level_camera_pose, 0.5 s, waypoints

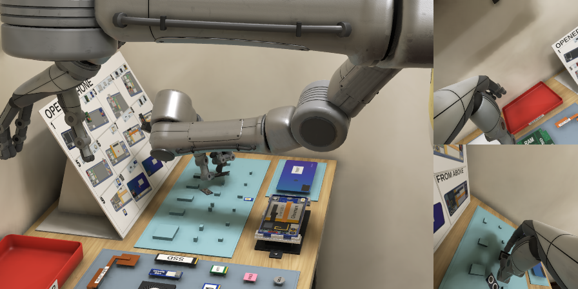R -17 708 1477, 19 98 -1, 56 -10 82, 6, tips 17 35 122, 18 67 124, 7 47 76, -11 44 67. L -258 426 988, 0 100 0, 97 0 -23, 104, tips 9 10 133, 25 -112 135, 6 -113 135, -11 -113 131. Base. Camera 736, -1 39 92, 100 2 0
R496677619519598499556490582006t500500500i500500500m500500500r500500500 L436606497500600500597500477104t500500500i500500500m500500500r500500500 B500500500

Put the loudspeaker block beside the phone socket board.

R509669606507600506548491587003t500502499i500498499
